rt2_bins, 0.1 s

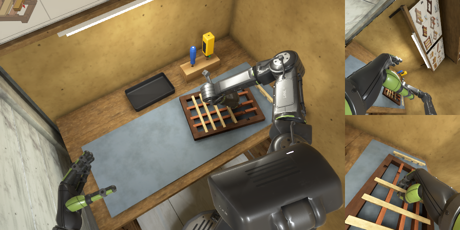R 348 -509 36, 12 -13 -98, -63 -78 3, 7, tips 15 35 124, 24 56 126, 6 57 125, -10 42 56, -22 42 51. L 387 107 479, -20 -98 8, -97 21 10, 96, tips 15 12 123, 21 -106 124, 4 -106 125, -13 -107 122, -28 -104 102. Base. Camera 95 140 1078, 35 -37 -86, -80 -60 -6

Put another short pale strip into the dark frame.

0 128 128 127 128 128 128 255 128 128 128 128 128 128 128 128 128 128 128 128 128 128 128 128 128 128 128 128 128 0 128 128 128 128 128 128 128 128 128 128 128 128 128 128 128 128 128 128
